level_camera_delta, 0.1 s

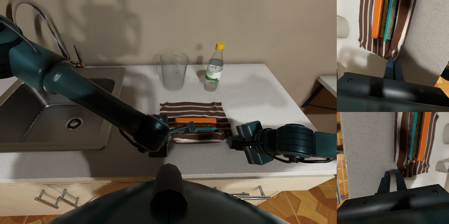R 215 468 282, -25 84 49, -29 -54 79, 16. L -19 451 292, 7 86 50, 0 51 -86, 2. Base. Head 0 48. Camera 1404, 0 74 67, 100 0 0

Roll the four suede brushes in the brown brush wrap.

R499499500502502501505 L499488497497500500501 B500500500 E500500
